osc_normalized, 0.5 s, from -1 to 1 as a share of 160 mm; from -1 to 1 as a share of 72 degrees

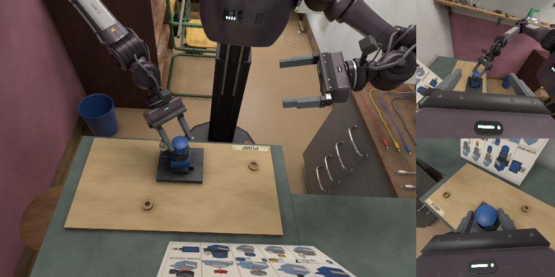R 478 -152 154, 50 50 -71, 71 -70 0, 56. L 447 96 393, -1 -96 -29, -99 -2 10, 110. Base. Camera 911 -61 783, -59 -1 -81, -10 99 6

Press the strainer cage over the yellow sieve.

[-0.155, -0.161, 0.483, 0.000, 0.000, 0.000, -0.45, -0.002, 0.001, 0.001, 0.000, 0.000, 0.000, -1.00, 0.000, 0.000, 0.000]
